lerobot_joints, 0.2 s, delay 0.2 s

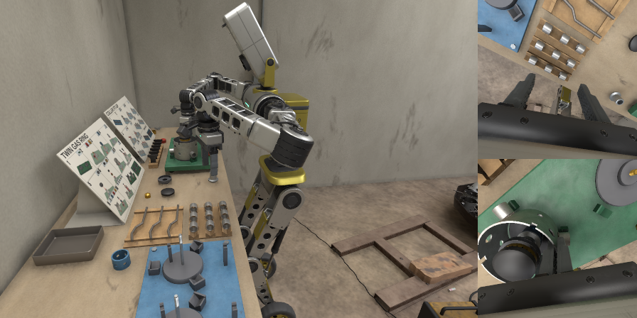R joints 103 60 -106 124 -88 83 -97, 363 -227 118, 0 0 -100, -35 -94 0, 2. L joints 92 84 -72 133 -76 104 -112, 290 310 205, 0 0 -100, 28 -96 0, 71. Torso joints 428. Base. Camera 321 1098 571, -14 -91 -40, -99 15 1
{"right_j1.pos": 102.8, "right_j2.pos": 60.2, "right_j3.pos": -105.9, "right_j4.pos": 123.6, "right_j5.pos": -87.5, "right_j6.pos": 82.5, "right_j7.pos": -97.5, "right_grip.pos": 2, "left_j1.pos": 91.7, "left_j2.pos": 83.7, "left_j3.pos": -72.1, "left_j4.pos": 133.4, "left_j5.pos": -76.1, "left_j6.pos": 104.0, "left_j7.pos": -112.4, "left_grip.pos": 64, "t1.pos": 428.4, "forward.pos": 0.0, "left.pos": 0.0, "turn_left.pos": 0.0}

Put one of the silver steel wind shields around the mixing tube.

{"right_j1.pos": 101.7, "right_j2.pos": 60.3, "right_j3.pos": -106.3, "right_j4.pos": 123.6, "right_j5.pos": -88.6, "right_j6.pos": 81.5, "right_j7.pos": -97.5, "right_grip.pos": 0, "left_j1.pos": 91.7, "left_j2.pos": 83.7, "left_j3.pos": -72.2, "left_j4.pos": 133.5, "left_j5.pos": -76.1, "left_j6.pos": 104.0, "left_j7.pos": -112.5, "left_grip.pos": 64, "t1.pos": 428.5, "forward.pos": -0.1, "left.pos": 0.0, "turn_left.pos": 0.0}
